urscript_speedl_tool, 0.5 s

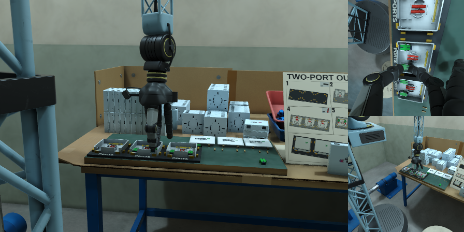R -56 275 903, -3 99 -16, 13 16 98, 11, tips 0 -18 175, 30 120 161, 0 16 178, -30 119 162. Base. Camera 339, 0 21 98, 100 -1 0

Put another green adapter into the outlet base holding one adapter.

speedl(in_tool([0.000, -0.001, -0.008, 0.00, 0.00, 0.00]), a=5)
rq_move(226)
set_thumb([0.000, -0.004, 0.001])
set_index([0.000, 0.001, 0.000])
set_middle([0.000, 0.000, 0.000])
set_ring([0.000, 0.002, -0.003])
set_base([0.000, 0.000, 0.000])
